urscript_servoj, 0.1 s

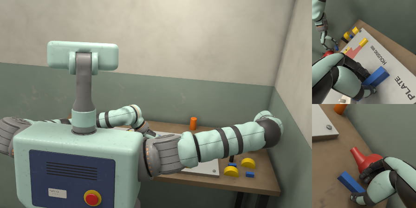R joints 74 95 -89 72 145 -40 -28, 540 -563 27, 0 0 -100, 98 21 0, 31, tips 13 17 105, 18 61 105, 4 61 105. L joints 73 13 -56 98 85 -82 25, 391 -167 30, 0 -4 -100, -7 100 -4, 14, tips 13 -23 105, 19 -49 107, 4 -50 105. Torso joints 193. Base. Camera -580 -275 760, 89 10 -45, 13 -99 4
servoj([1.2972, 1.6577, -1.5487, 1.2591, 2.5334, -0.7017, -0.4962]) # right
rq_move(156) # right
set_thumb([0.013, 0.017, 0.105]) # right
set_index([0.018, 0.061, 0.105]) # right
set_middle([0.004, 0.061, 0.105]) # right
servoj([1.2667, 0.2273, -0.9761, 1.7076, 1.4792, -1.4273, 0.4388]) # left
rq_move(212) # left
set_thumb([0.013, -0.023, 0.105]) # left
set_index([0.019, -0.049, 0.107]) # left
set_middle([0.004, -0.050, 0.105]) # left
set_torso([0.193])
set_base([0.000, 0.000, 0.0000])

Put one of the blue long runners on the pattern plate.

servoj([1.2750, 1.6459, -1.5447, 1.2554, 2.5375, -0.6796, -0.5156]) # right
rq_move(181) # right
set_thumb([0.013, 0.020, 0.105]) # right
set_index([0.018, 0.057, 0.105]) # right
set_middle([0.004, 0.056, 0.105]) # right
servoj([1.2804, 0.2312, -0.9700, 1.7110, 1.4939, -1.4353, 0.4479]) # left
rq_move(200) # left
set_thumb([0.014, -0.022, 0.105]) # left
set_index([0.019, -0.050, 0.107]) # left
set_middle([0.004, -0.053, 0.105]) # left
set_base([0.000, 0.000, 0.0001])
